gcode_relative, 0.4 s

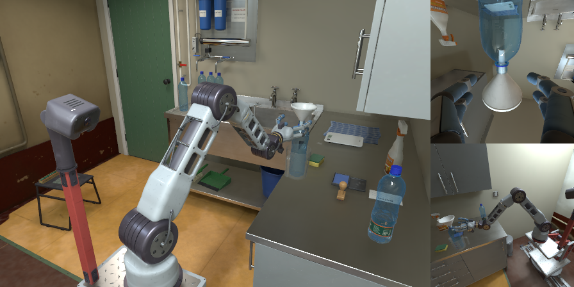R 1061 -217 1200, 95 -26 17, 27 96 -1, 87, tips 18 -52 147, 18 51 147, -18 66 147, -18 -65 147. Base. Camera -224 -475 1638, 82 42 -39, 46 -89 -1

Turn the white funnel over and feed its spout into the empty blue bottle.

G91 G1 X-44.0 Y12.1 Z-5.9 A0.0 B0.0 C0.0 S87.8
M100 (middle) 0.0 -5.0 0.1
M100 (ring) 0.0 4.9 0.2
